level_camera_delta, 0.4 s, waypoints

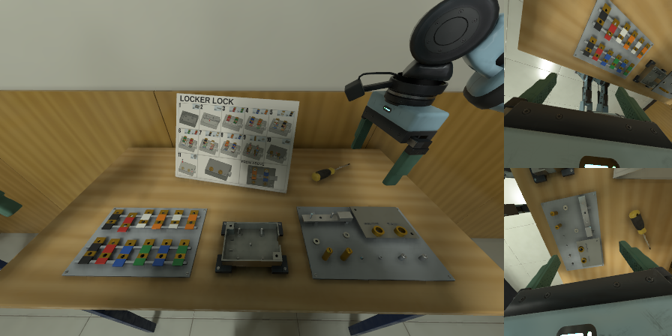R 252 212 281, 0 100 0, -4 0 100, 110. L -441 233 148, 28 96 -1, 93 -27 25, 110. Base. Head 0 40. Camera 443, 0 64 77, 100 0 0

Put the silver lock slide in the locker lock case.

R500499500 L568498532503524522500 B500500500
